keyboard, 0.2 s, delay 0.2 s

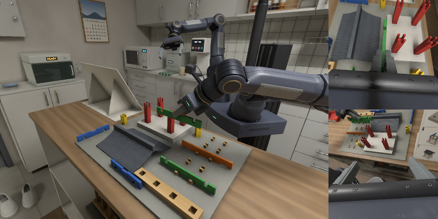R 34 68 974, -17 66 -74, -91 19 38, 110. L 47 233 525, -55 68 48, 66 0 75, 7. Base. Camera 1269, 0 38 92, 100 -1 0

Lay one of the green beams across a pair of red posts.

L> a22 r11 w39 x7
